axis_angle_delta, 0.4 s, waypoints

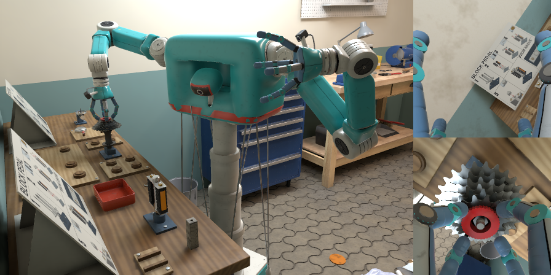R 275 -398 1029, 0 0 -100, -47 -88 0, 43, tips 0 -29 123, 29 0 123, 0 28 123, -28 0 123. L 371 368 1286, 63 -78 -7, -78 -62 -5, 126, tips 0 73 123, 73 0 123, 0 -73 123, -73 0 123. Base. Camera 1057 740 1397, -74 -58 -34, -61 79 -2

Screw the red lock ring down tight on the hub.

right position: 0.0 0.1 -0.1; rotation: 0.00 0.01 1.00 6.8; gripper: 4.6; thumb: 0.0 -0.2 0.0; index: 0.1 0.0 0.0; middle: 0.0 0.1 0.0; ring: -0.1 0.0 0.0
left position: 0.0 0.0 0.0
base: 0.0 0.0 0.0
